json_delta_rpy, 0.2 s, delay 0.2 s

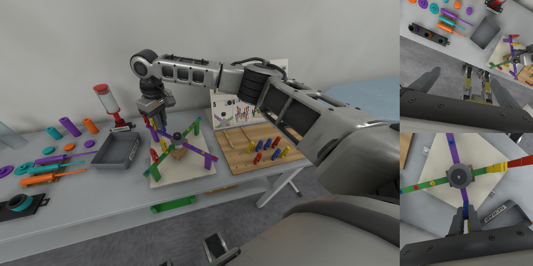R 516 -57 143, 0 0 -100, -57 82 0, 11. L 437 230 425, 0 0 -100, 0 -100 0, 110. Base. Head -24 45. Camera 114 -33 472, 65 -29 -71, -41 -91 0

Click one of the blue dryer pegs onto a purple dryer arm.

{"right": {"position": {"x": 0.1, "y": 0.1, "z": -1.5}, "grip": 0.22}}
